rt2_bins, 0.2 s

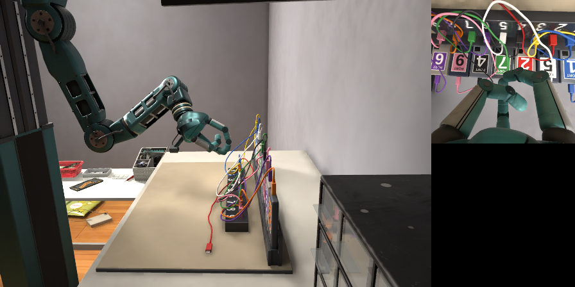R 563 34 151, 76 7 -64, 19 93 32, 14, tips 0 28 103, 8 4 143, -8 5 143. Base. Camera 759 -858 436, -23 93 -27, 97 24 -3

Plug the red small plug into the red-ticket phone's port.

0 132 102 122 105 145 133 231 128 128 127 128 128 129 128 128 129 128 128 128
